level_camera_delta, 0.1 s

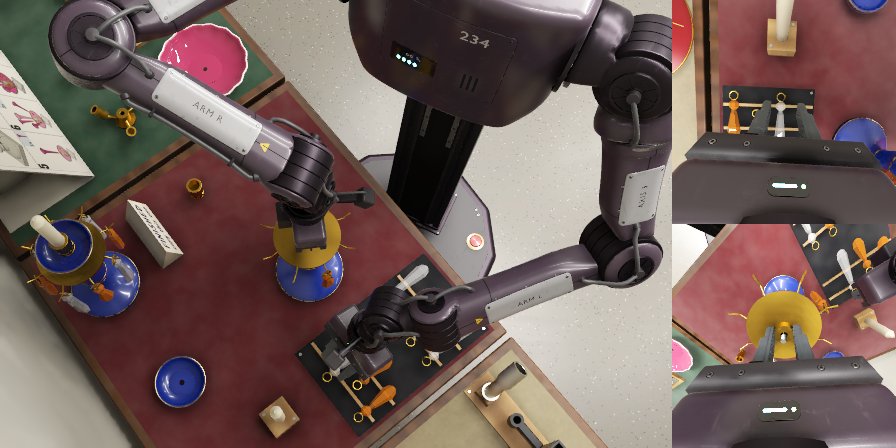R -29 1155 385, -1 100 0, 14 0 -99, 25. L 21 1300 195, -36 91 -22, -59 -3 81, 36. Base. Camera 1387, 1 95 33, 100 -2 0

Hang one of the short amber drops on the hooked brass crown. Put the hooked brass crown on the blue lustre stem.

R500500500500500500475 L498515499503496491500
